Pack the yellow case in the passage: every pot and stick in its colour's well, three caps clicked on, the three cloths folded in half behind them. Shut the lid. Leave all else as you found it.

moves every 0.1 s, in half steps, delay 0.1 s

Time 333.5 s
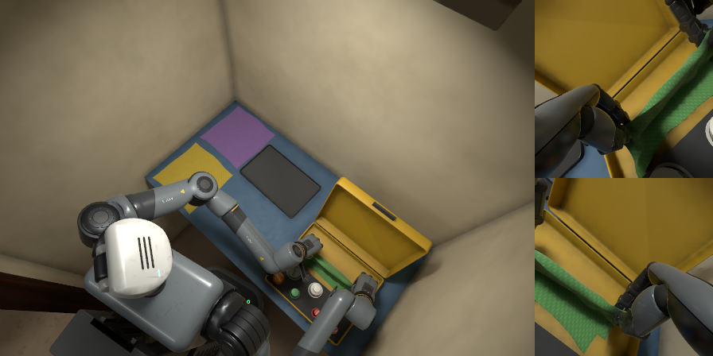C565 R577797281500600500560500580000t518531622i523546623m506543622r486543556e497751203 L538798313500600500421500439000t516459622i524444625m506444624r486457557e445723346

R509516511 L506512508
R509516511 L506514508
R511516509 L508514507
R511516509 L508512507
R511516509 L505512507
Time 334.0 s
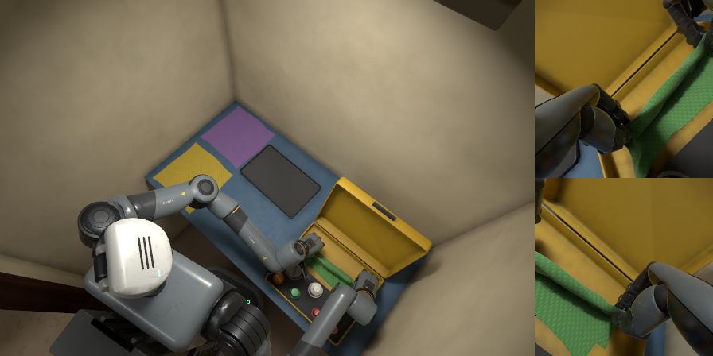C565 R580802284500600500560500580000t518531622i523546623m506543622r486543556e499753206 L540802315500600500421500439000t516459622i524444625m506444624r486457557e445724344

R509516511 L505514507
R509516511 L506514508
R508516509 L506512508
R508512509 L505510507
R506510505 L503508505
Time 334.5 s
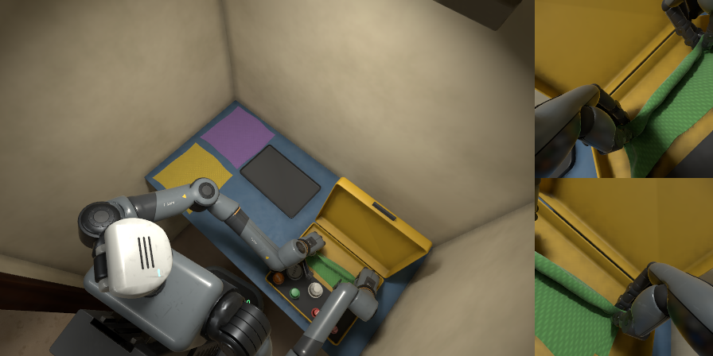C565 R583806287500600500560500580000t518531622i523546623m506543622r486543556e501755210 L541805317500600500421500439000t516459622i524444625m506444624r486457557e445726342

R505506504 L502506504
R502504501
hold
L499502502499500502500
hold
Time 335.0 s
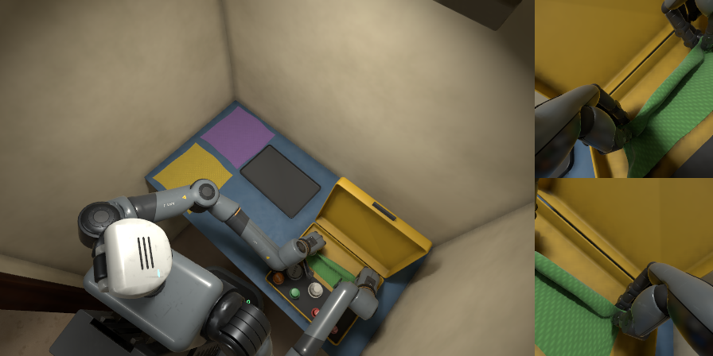C565 R583807287500600500560500580000t518531622i523546623m506543622r486543556e502755210 L542806317500600500421500439000t516459622i524444625m506444624r486457557e446726341

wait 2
Rt503530488 L502502501
R502500501t502523492i499493496m500497496r500499502 L502502504t504480491i499512495m500508495r500501502
R502498501t500509498i501510502m500512501r500499505 L502500504t502499499i500500499m500498499r500501505
R502498501t499498501i502517501m500522502r500500507 L503498505t501512502i501491500m500491501r500503507
R502498501t499493502i501516501m500519502r500500507 L503498505t501515502i501490500m500490501r500502507
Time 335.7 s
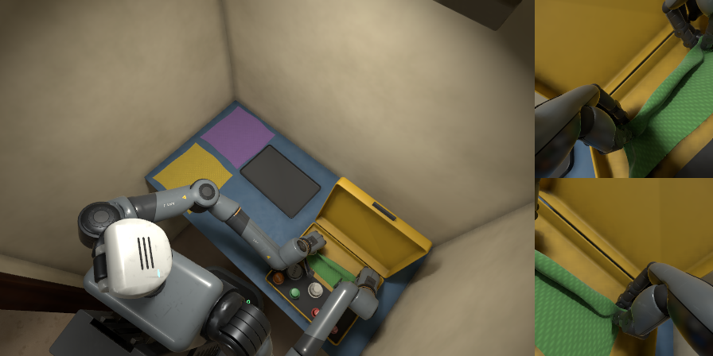C565 R583807288500600500560500580000t518535622i524552624m506551623r487541560e502755210 L542806318500600500421500439001t516460622i524443624m506442624r487459560e446726341

Rt499491502i501513499m500514501r500499505 L503498503t500514502i501490500m500492501r500501505
Rt500496501i501506500m500505501r500498503 L503496503t500506500i500496500m500497500
R500498500t500499500i500502500m500501500r500499502 L503496503t500501500i500500501
Rm500499500 Li500501500m500501500
Li500501500
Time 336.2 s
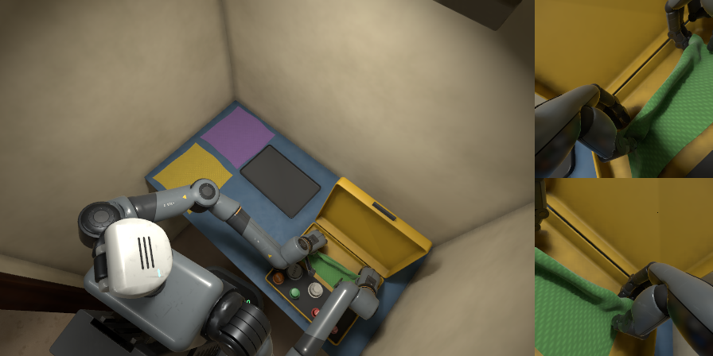C565 R583806288500600500560500580023t517527624i525567624m506567625r487540566e502755210 L543805319500600500421499439024t517473623i525433625m506433624r487460566e446726341

hold
hold
hold
hold
R502498504501500498500 L503500503501500498500
